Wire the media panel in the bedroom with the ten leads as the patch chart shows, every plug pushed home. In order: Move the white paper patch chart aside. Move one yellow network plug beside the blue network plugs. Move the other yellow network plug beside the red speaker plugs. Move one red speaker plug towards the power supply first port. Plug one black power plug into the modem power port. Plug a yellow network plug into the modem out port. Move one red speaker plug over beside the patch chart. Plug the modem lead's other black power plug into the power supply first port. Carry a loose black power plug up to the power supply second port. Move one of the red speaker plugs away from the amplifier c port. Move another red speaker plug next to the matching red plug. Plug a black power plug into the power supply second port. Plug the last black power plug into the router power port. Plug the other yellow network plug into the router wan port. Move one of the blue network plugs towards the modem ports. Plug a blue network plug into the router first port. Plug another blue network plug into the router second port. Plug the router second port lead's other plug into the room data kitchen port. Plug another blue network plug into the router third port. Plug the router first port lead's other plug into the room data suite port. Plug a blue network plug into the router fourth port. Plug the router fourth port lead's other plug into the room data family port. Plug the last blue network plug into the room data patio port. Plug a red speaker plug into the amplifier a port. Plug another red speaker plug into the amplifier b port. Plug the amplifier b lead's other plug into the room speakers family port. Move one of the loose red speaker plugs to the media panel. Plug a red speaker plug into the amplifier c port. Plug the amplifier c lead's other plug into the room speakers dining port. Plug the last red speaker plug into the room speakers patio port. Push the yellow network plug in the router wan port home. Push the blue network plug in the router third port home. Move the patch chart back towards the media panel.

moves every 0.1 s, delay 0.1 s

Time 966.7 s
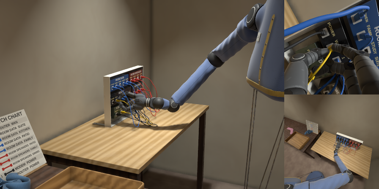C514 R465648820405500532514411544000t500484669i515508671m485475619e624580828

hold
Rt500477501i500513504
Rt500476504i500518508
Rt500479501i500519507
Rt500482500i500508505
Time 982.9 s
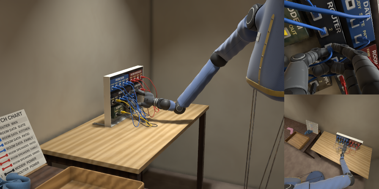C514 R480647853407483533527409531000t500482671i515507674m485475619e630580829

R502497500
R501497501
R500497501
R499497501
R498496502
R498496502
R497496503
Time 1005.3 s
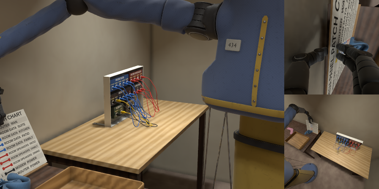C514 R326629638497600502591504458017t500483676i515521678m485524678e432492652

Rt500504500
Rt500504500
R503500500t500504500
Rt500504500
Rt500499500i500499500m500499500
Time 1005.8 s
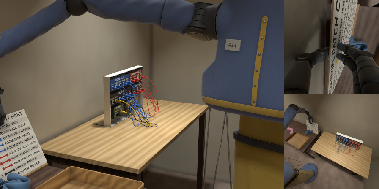C514 R327629638498600501590503457012t500489676i515523678m485525678e432493651

Rt500503499i500495499m500495499
hold
Rt500504499
Rt500503499i500496499m500497499
Rt500503499i500496499m500497499
Rt500504499i500495499m500496499
Rt500504498
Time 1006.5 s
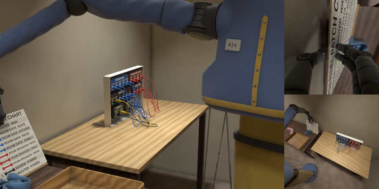C514 R327629638498600501590502457005t500492675i515520678m485520677e432493651

Rt500505498i500494498m500495499
Rt500506498i500493498
Rt500507497i500493498m500495499
Rt500508497i500493498
Rt500509496i500492498m500494498
R503498499i500491497m500493497
Rt500510495m500492497
Rt500511495i500490497
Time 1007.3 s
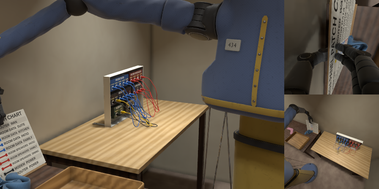C514 R327629638498600501590502457003t500493676i515518678m485518677e432493651

hold
Rt500512494i500489496m500491497
R503498500
R506497498500500500500t500514493i500488495m500490496
R510495496
R514493493499499499500t500515492i500487495m500489496
R518492492
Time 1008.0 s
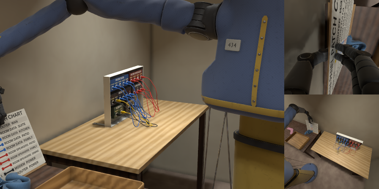C514 R329628637499600501590502457001t500494675i515518677m485518677e433490654

R520492491t500516492i500486495m500488496
R523492491
R525492489t500516492i500484494m500487495
R527492488
R529491486t500516491i500483493m500485494
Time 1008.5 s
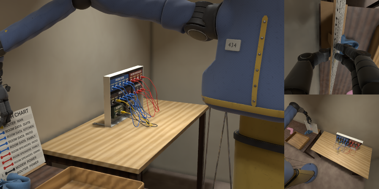C514 R340624632499600500591501458000t500496674i515518678m485518677e437484663

R529488487500500499500
R520477491t500517491i500482493m500483494
R511466496
R507459505e508488510
R509459513e510491516
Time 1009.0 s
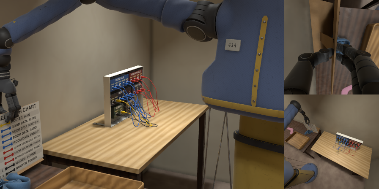C514 R350613628499600500591501458000t500497674i515517678m485518677e443478672

R512471522e512500523
R515485528e511507524
R516494531
R515494529
R514495526e510504517
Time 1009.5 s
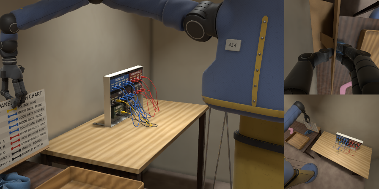C514 R355602639499600500591500458000t500497674i515517678m485518678e449480686

R514495524i500481492m500483493e510494512
R515495525e510483507
R517494526e511474504
R518494529e512471502
R522494531e514464499
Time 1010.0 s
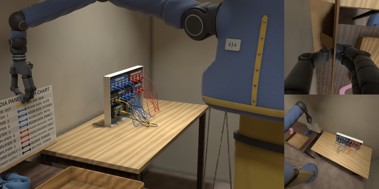C514 R363600654500600500590500457000t500497674i515517678m485517678e458472695

R527494535e518459499
R533493535e522466506
R537494532t500515492e524477514
R540496528e525483517
R542497525e525482515
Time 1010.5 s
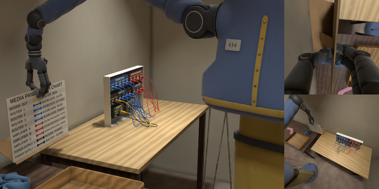C514 R376598670500600500590500457000t500497674i515517678m485517678e469456698

R544498523
R545498521
R546497521
R546498522
R545498522
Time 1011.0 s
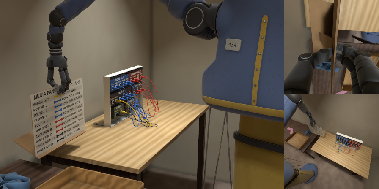C514 R401597684499600500590501457000t500496674i515517678m485517678e488442707

R545498522
R544498522
R540498520
R535498516e522494510
R530498514e520499512
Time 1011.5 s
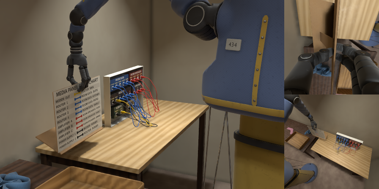C514 R422597695499600500590501457000t500496674i515517678m485517678e503434712

R524499511e516500509
R518499509
R512499505
hold
hold
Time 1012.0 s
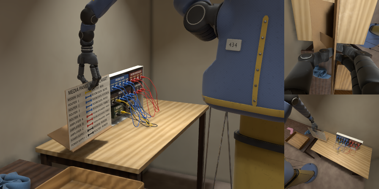C514 R432597700500600500590500457000t500496674i515517678m485517678e510433715

R501500499t500514493i500481491m500482492
hold
hold
hold
R500500499
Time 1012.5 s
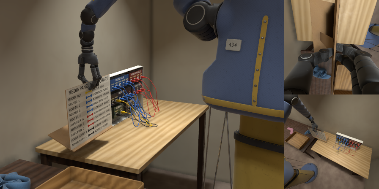C514 R432597700500600500590500457000t500496674i515517678m485517677e510433715

hold
hold
hold
R506500503
R512501507
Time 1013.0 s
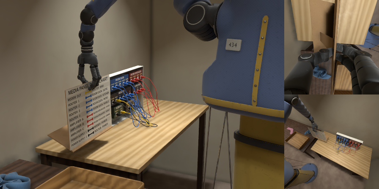C514 R432597700500600500590500457000t500496674i515517678m485517677e509433715

R518503510
R523504512
R529505516500501500500
R533506519
R537507522
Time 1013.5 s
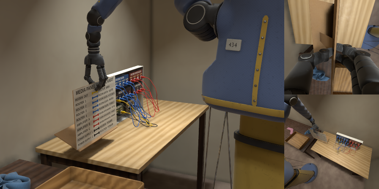C514 R443599707500600500590500456000t500496674i515517678m485517677e517431717

R540508523
R538507523500501500500
R535506521
R531506519
R527507516
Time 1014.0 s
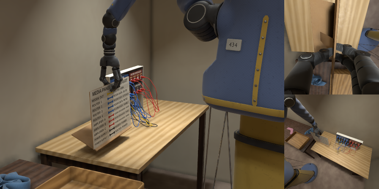C514 R460603718500600499589500455000t500496674i515516677m485517677e526428719

R523510512501501500500e507506507
R518512510
R513514506
R508515503
R504514501
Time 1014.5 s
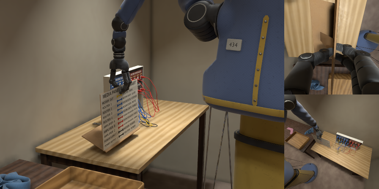C514 R471609724500600500589500455000t500496674i515516677m485517677e531430722

R502512500
R501509499
R501507499
R500506499
R499506499
